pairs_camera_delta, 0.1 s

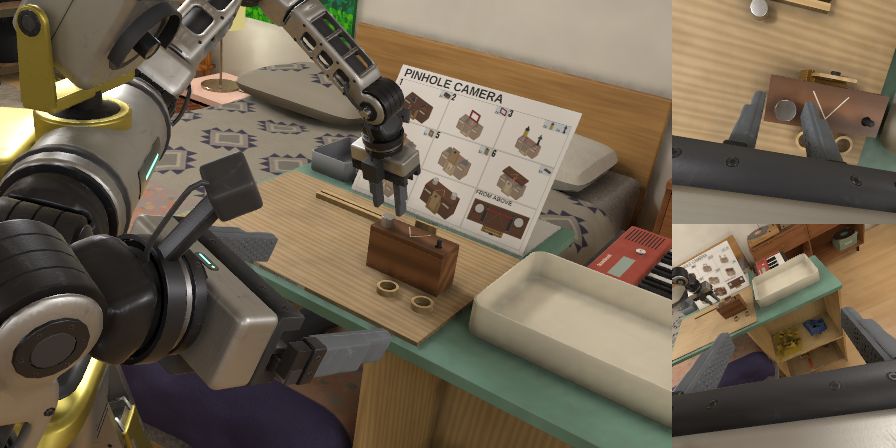R -17 47 520, 62 5 78, 66 51 -56, 110. L 94 -36 1338, 12 76 64, 76 34 -55, 38. Base. Camera 684, 9 -89 -44

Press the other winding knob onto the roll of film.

R: position x=+0 y=+0 z=+0 | L: position x=+9 y=-12 z=+34 rotation rx=+1.2 ry=-2.4 rz=-1.6 grip=+5 | base forward=+0 left=+0 turn_left=+0.0
